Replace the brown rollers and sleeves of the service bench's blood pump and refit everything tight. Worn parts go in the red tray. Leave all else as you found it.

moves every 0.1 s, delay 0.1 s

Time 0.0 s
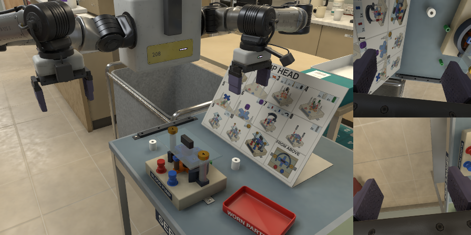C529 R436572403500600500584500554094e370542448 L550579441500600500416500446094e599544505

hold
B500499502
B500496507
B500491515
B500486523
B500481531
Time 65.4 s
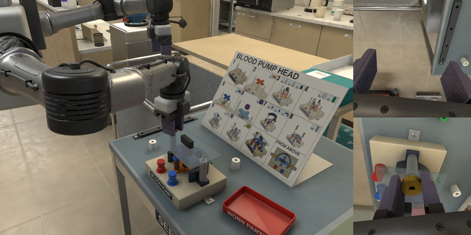C529 R497607429500600500535500594027e460548357 L484579524500600500539500408094e429545583

R500499500500443500500
R500499500500443500500e499499499
R500499500500442500500
R500499500500443500500
R500499499500443500500
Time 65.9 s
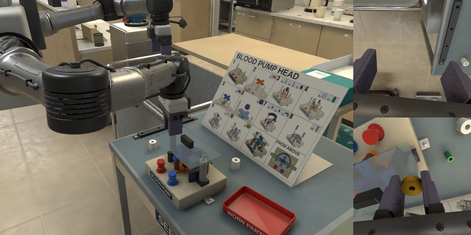C529 R497607430500600500445500584027e460548358 L484579524500600500539500408094e429545583

R500499499500443500500e499497499
R500499499500443500500
R500500499500443500500
R500500499500442500500
R501500499500442500500e500500500
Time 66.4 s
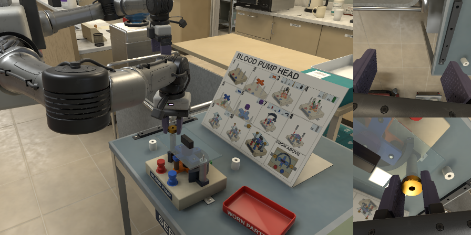C529 R497607430500600500400500495027e460548357 L484579524500600500539500408094e429545583

R501500499500443500500
R501500499500443500500
R501500499500443500500e499499499
R501500499500443500500
R501500499500443500500
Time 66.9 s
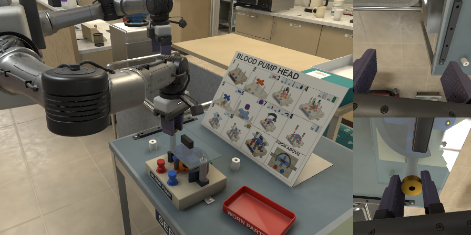C529 R496607430500600500454500411027e460548357 L484580524500600500539500408094e429545583

R502500499500443500500
R502500499500442500500e500498500
R502500500500442499500
R502500500500443499500
R501500500500447500500
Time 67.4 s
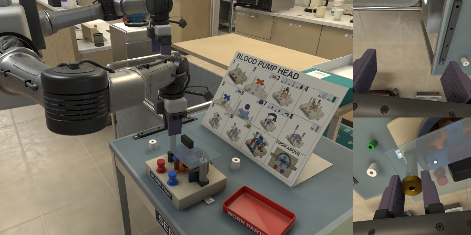C529 R496607429500600500562500422027e460548357 L484579524500600500539500408094e429545583

R501500500500466500500
R501500500500487499500
hold
R501500500500500500500
hold
hold
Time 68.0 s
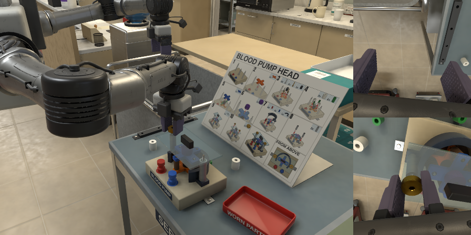C529 R496607429500600500583500444027e460549357 L484579524500600500539500408094e429545583

R501500500500500500510
hold
hold
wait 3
R500500501500504500500
R500500500500522500500e501496502
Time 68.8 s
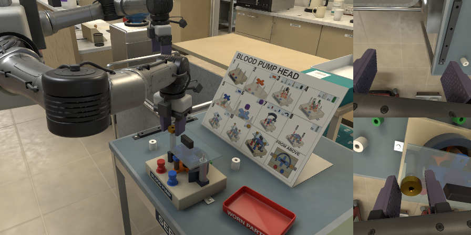C529 R497607429500600500583500444037e460549357 L484579524500600500539500408094e429545583

R500500500500541500500
R500500500500551500500
R500500500500553500500
R500500500500554500500e500500500
R500500500500554500500
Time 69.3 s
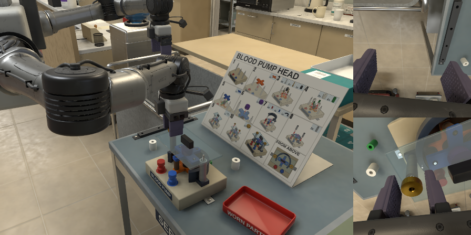C529 R497607429500600500519500402037e460548357 L484579524500600500539500408094e429545583

R500500500500553500500
R500500500500553500500e500498500
R500500500500553500500
R500500500500553500500
R500500500500554500500
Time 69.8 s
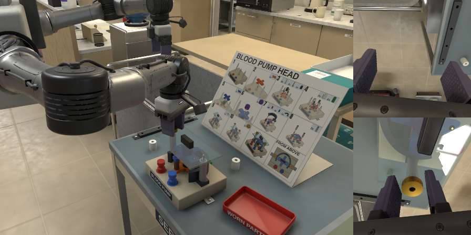C529 R497607429500600500429500430037e460548357 L484579524500600500539500408094e429544584

R500500500500554500500e501498502
R500500500500554500500
R500500500500553500500
R499500500500553500500
R500500500500553500500e500498500
